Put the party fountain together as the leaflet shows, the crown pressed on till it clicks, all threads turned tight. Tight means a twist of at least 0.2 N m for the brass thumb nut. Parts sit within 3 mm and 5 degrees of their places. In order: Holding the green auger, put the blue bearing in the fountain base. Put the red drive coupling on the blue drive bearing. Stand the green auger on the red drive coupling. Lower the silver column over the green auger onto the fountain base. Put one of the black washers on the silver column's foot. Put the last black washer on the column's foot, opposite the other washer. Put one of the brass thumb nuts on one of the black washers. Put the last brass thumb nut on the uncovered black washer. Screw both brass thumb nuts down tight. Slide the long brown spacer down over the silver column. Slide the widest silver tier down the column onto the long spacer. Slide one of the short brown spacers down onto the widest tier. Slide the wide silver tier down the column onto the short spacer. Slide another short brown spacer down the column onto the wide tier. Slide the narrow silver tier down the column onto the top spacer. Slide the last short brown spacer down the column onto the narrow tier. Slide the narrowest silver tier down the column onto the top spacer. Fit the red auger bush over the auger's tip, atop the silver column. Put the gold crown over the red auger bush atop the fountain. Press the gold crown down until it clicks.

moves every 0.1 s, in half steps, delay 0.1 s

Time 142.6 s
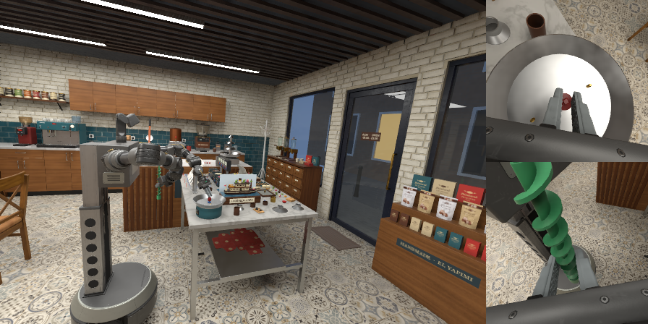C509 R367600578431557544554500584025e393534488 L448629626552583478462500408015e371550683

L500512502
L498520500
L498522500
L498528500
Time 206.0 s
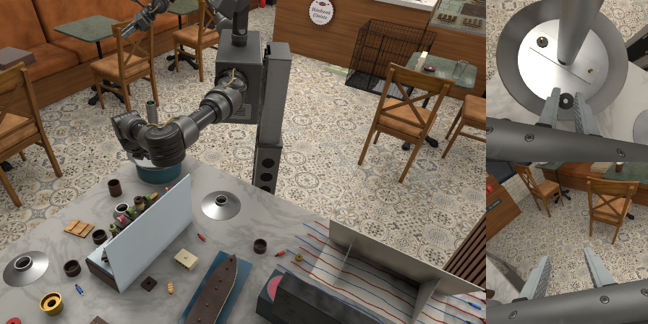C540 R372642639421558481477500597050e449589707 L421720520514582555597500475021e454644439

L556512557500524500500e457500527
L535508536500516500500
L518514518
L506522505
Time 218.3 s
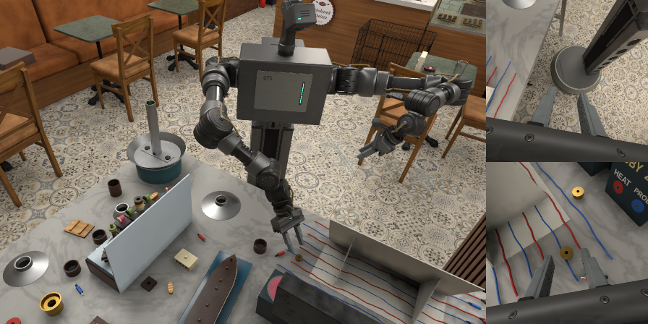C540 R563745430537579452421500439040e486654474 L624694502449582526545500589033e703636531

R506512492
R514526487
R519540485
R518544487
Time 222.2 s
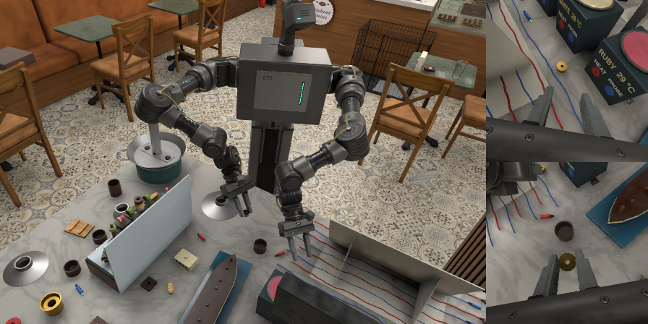C540 R518730453537579452421500439024e438640487 L564739412526569433407500464040e599656470

L550528422500470500500e450542519
L546518443500480500500
L530510464500490500500
L516502482
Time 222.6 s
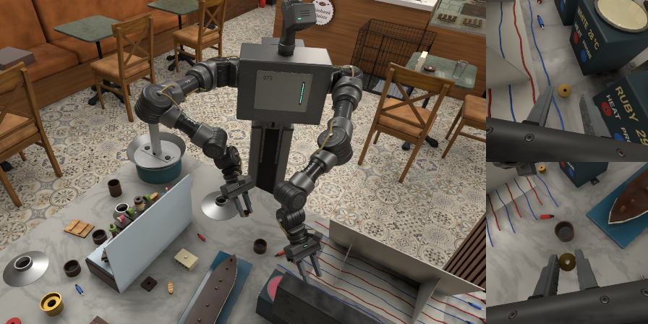C540 R518730453537579452421500439024e438641487 L572744398538570440415500447040e588665474

hold
hold
hold
L503512495
L506526488
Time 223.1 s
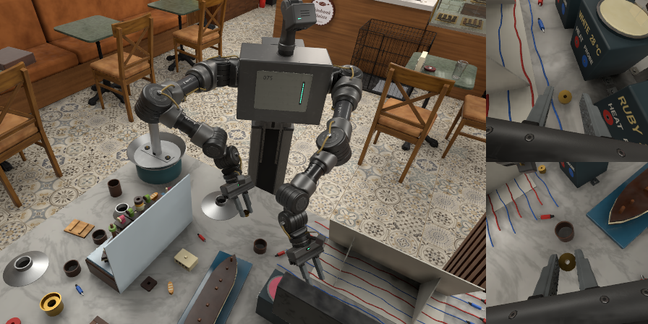C540 R518730453537579452421500439024e438640487 L574744397538570440415500447040e587666475

L507540486
L508542484e478548520
L506540489e480546521
L505530494e484538518
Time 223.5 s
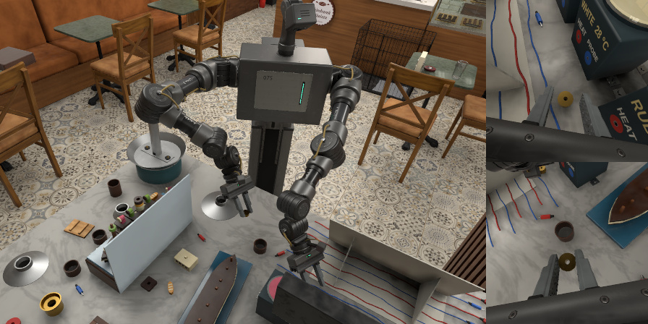C540 R518730453537579452421500439024e438640487 L575751394538570440415500447040e583673478

L502516496
hold
hold
L499500502500500500475
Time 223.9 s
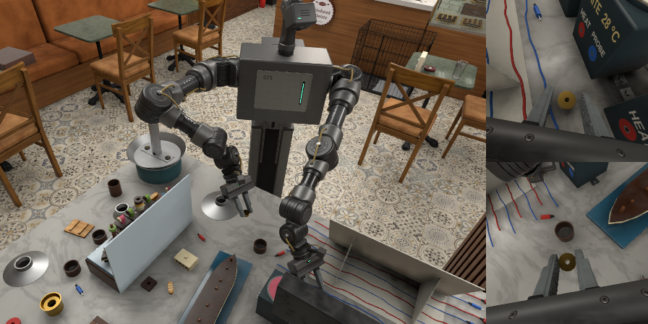C540 R518730453537579452421500439024e438640487 L576755393538570440415500447040e581678480

hold
L500500500
hold
hold
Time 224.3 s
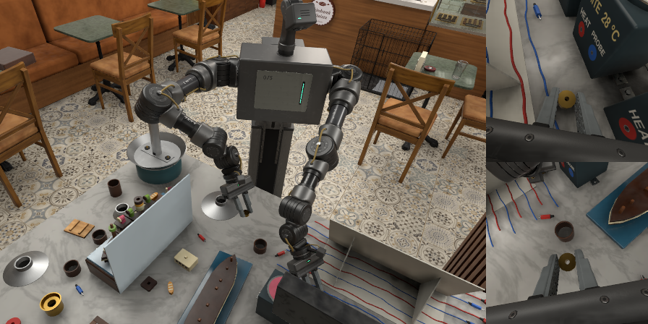C540 R518730453537579452421500439024e438640487 L576756393538570440415500447025e581678480

hold
L502484501e526486484
L500464504
L492442520
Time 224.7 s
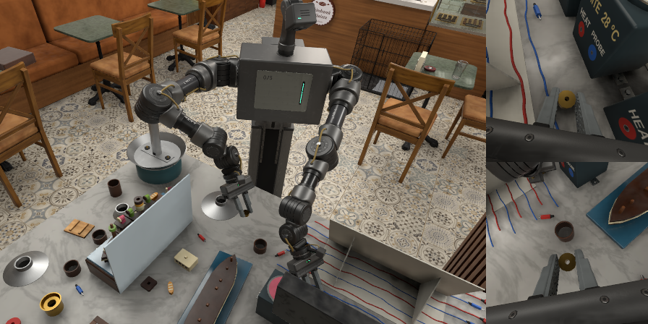C540 R518730453537579452421500439024e438640487 L576755393539570440415501447025e582678480

R500496500 L481432544
R499482502 L471430573500502500500
R499464502 L462430593
R501438503 L464426599500506500500e505418487
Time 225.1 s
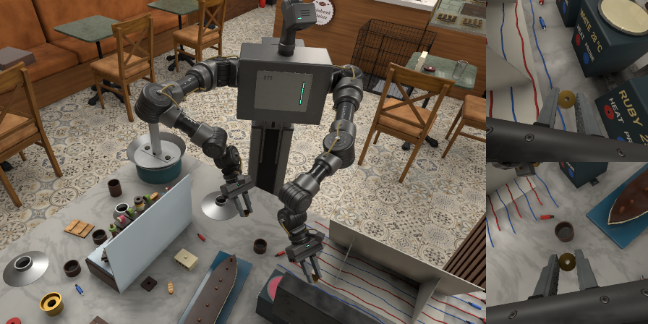C540 R518729453537579452421500439024e437640487 L572742401538570439415500447025e593667473

R501418503e503462506 L476424593500506500500e480376494
R499396502500500500500e500410522 L500418595501508498500e480350499
R497382501e504388531 L516412594503510499500e491348509
R500372500e504382540 L533406587503514499500e504340522
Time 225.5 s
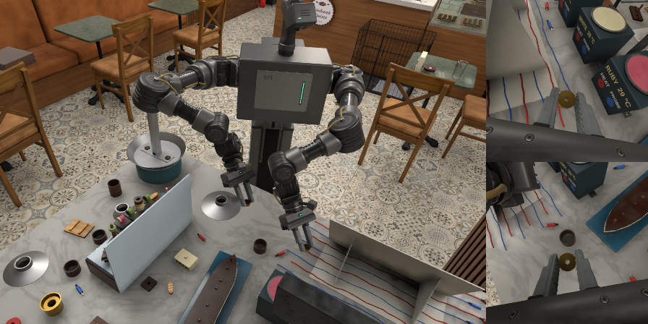C540 R518713453537579451421500439024e436628490 L567727420533569436412499453025e592645472

R504372502e499402545 L550402576501516498500e508334536
R502372501e499410549 L568406560501518498500e525340547
R500374500e497418553 L581410543503518499500e563364544
R501374498e498424555 L588422521503516499500
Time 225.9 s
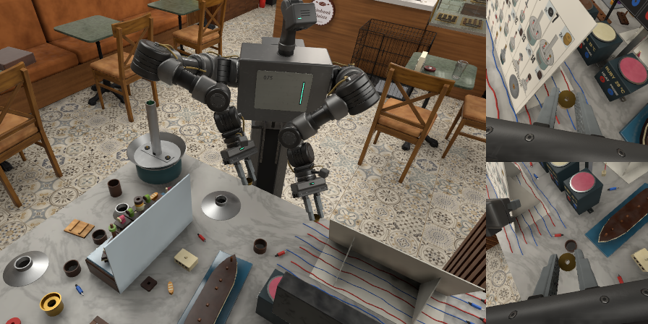C540 R518687453537579451421500439024e437607499 L576708435526569432407499464025e595613478

R504374497e498430555 L589436502503514499500e630444519
R503382499e501440550 L574456492503510499500
R503394499e502452544 L552472491500506500500
R498420499e504466531 L525486495
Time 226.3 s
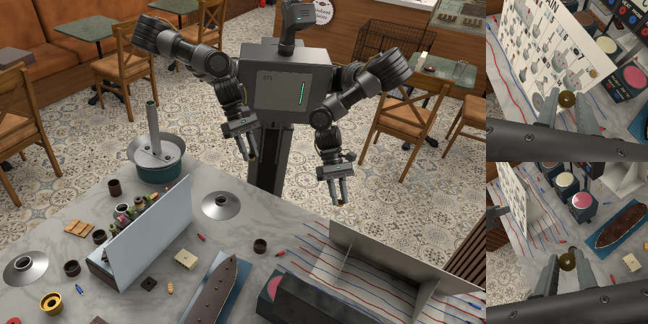C540 R518662453537579452421500439024e436592510 L593695437519570431404500473025e617599483

R496450500e503478520
R496474500
hold
R503498499
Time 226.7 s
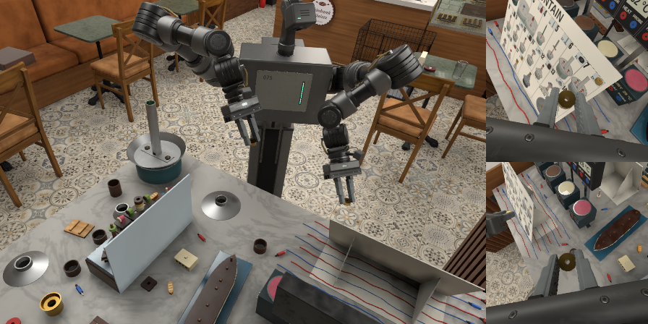C540 R517650453537579452421500439024e437587515 L595693437519570431403500474025e621598484

hold
hold
hold
hold
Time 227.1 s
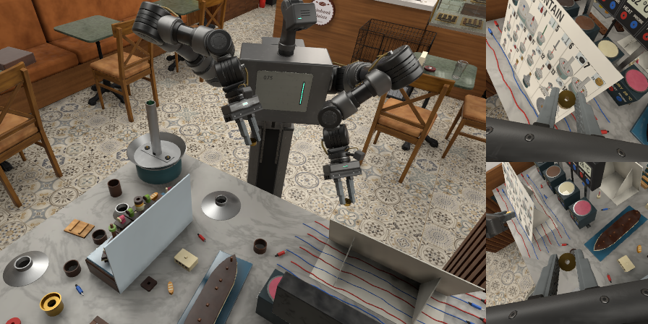C540 R518650453537579452421500439024e437587515 L596693437519570431403500474025e621598484

L499498502
hold
hold
L500498500
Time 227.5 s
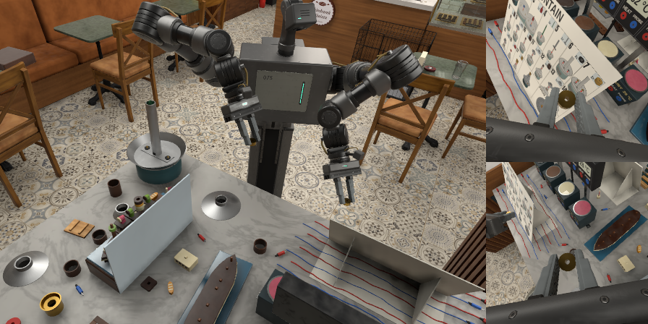C540 R518650453537579452421500439024e437587515 L596693437519570431403500474025e621598484

hold
hold
B500500502
B500500508
B500500519
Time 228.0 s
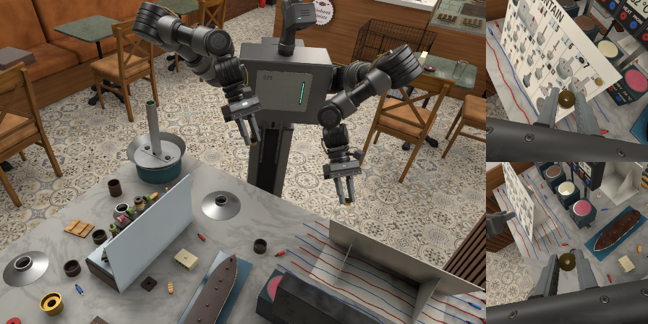C540 R518650453537579452421500439024e437587515 L596693437519570431403500474025e622598484

R503500499 L504500502 B500500532
B500500544
B500500553
R506498501 L504500500 B500500561
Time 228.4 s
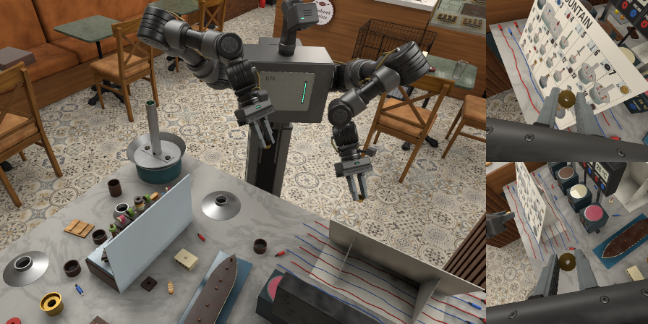C540 R531650450542579456427500431024e443587506 L611693442526570433407500464025e630598490

B500500568
L501498503 B500500575
B500500579
B500500581
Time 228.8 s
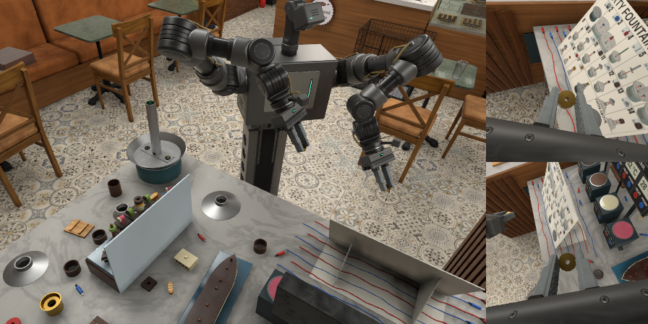C540 R559650449550579465443500418024e461587486 L638693458539570440416500446025e647598507

R502500501 B500500583
B500500581
B500500576
B500500572
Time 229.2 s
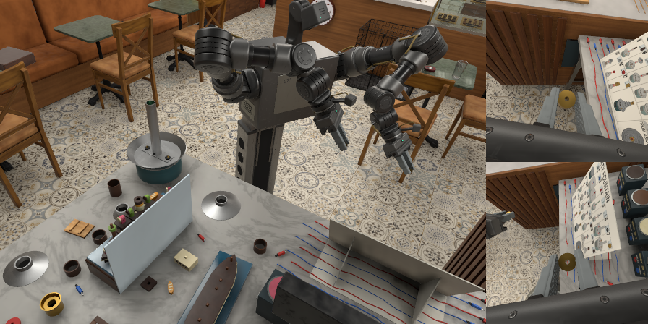C540 R591650455557579478464500407024e487587468 L666693482552570450431500428025e662598532

B500500567
R497498501 B500500560
B500500551
L498500499 B500500540
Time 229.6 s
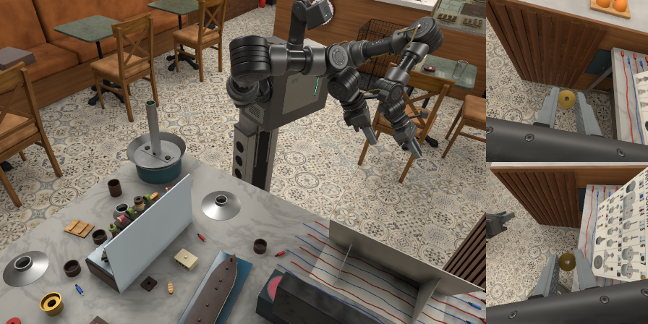C540 R615650465560579489482500402024e511587458 L683693505560570461445500416025e670598555

R496500498 B500500529
R495500497 B500500517
R493500496 L496498495
B494500500
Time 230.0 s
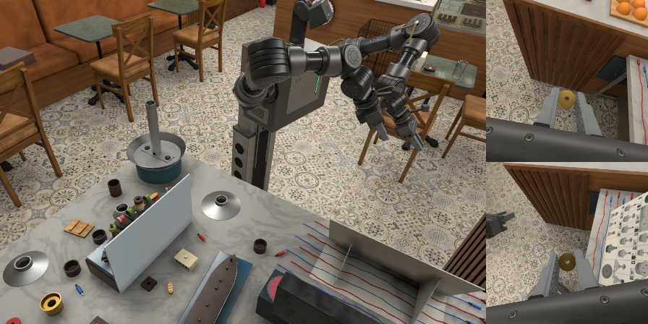C540 R623650470561579493489500401024e522587454 L688693516563570465452500412025e672598566

B484500499
B473500500
B464500500
B454500499
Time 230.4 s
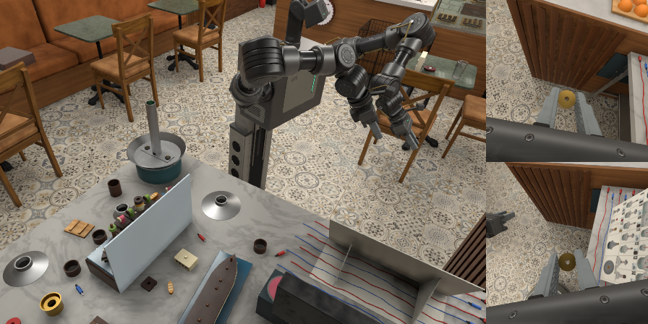C540 R618650474560579494489500401024e518587458 L683693520563570466452500412025e668598570

B447500499
B440500500
B435500500
B432500500
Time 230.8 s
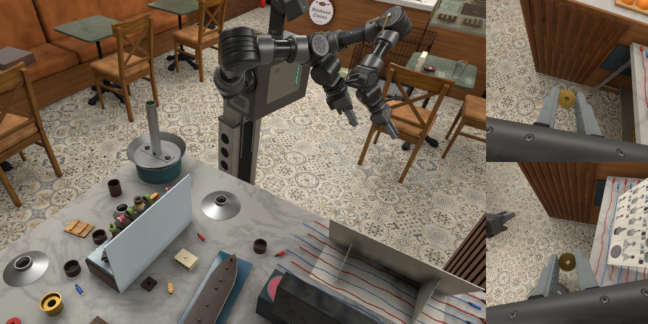C540 R602650491561579494489500401024e503587474 L667693537563570466452500412025e653598586

B430500500
B429500501
B430500501
B433500500
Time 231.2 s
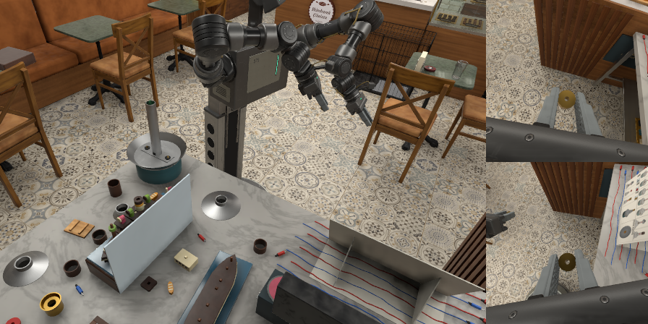C540 R581650513561579493489500401024e483587495 L646693559563570466452500412025e633598607

B437500500
B443500500
B450500500
B458500500
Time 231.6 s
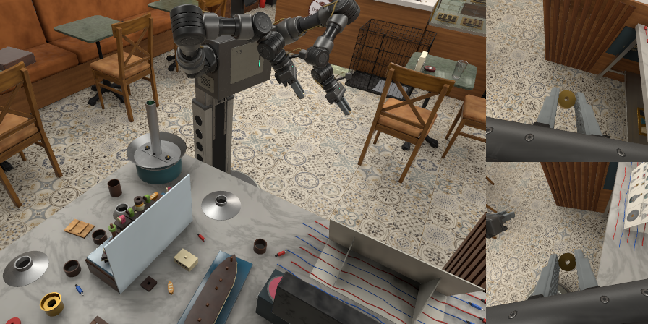C540 R563649532561579493489500401024e465587514 L628693577563569465452500412025e614598626

B468500500
B478500500
B488500500
B496500499
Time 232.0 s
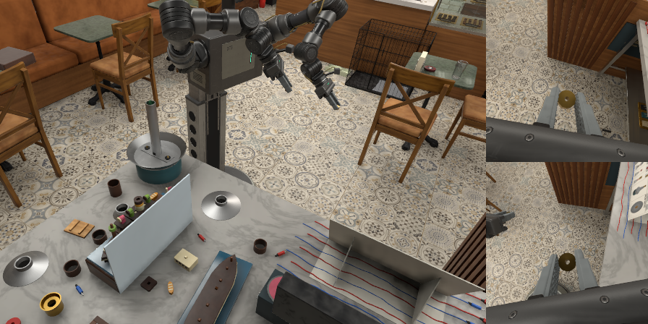C540 R554649541561579493489500401024e454587524 L619693586563569465452500412025e604598636

B500500494
B501500486
B500500477
B500500469
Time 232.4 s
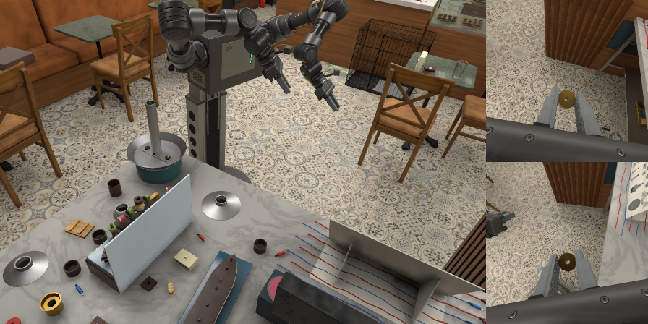C540 R552650539560579492487500401024e452587526 L618693582562570464450500414025e603598635

L496498500500502500500 B500500462
R496498500 L496498498 B500500455
B500500448
B500500442
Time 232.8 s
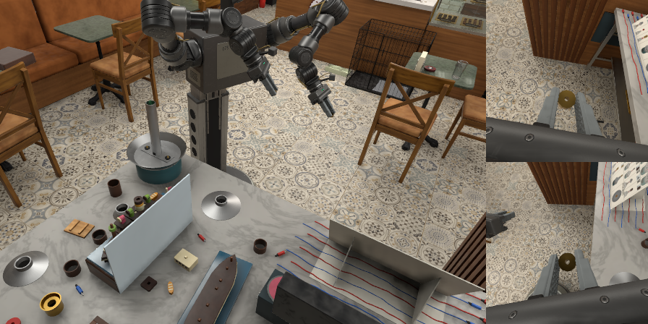C540 R537650532559579485475500403024e438587530 L608693567557570456439500421025e601598623

L498498499 B500500437
B500500432
R497498501 B500500427
R498500499 B500500422
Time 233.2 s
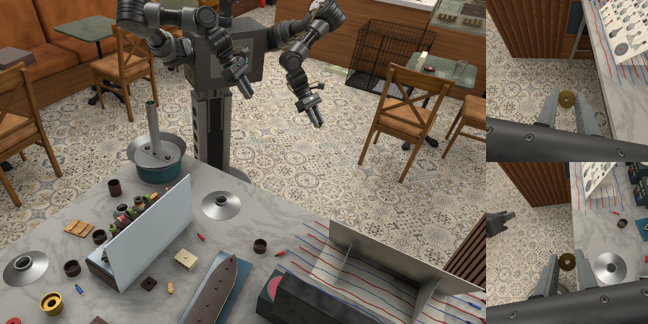C540 R513650523555579474458500409024e416587540 L589693545548570447425500433025e593598602

B500500419
R497500501 B500500416
B500500415
B500500413
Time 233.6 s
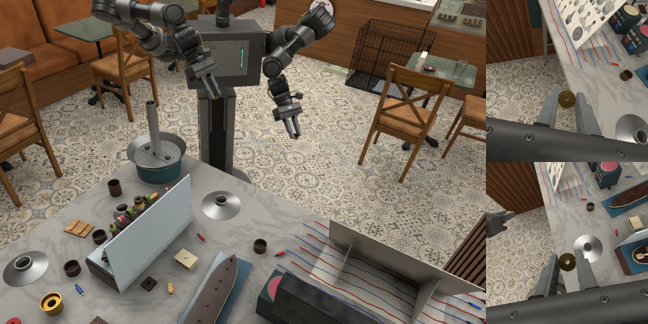C540 R481650519548579462437500422024e391587558 L560693522534570437412500453025e578598577

B500500413
B500500413
B500500414
B500500415
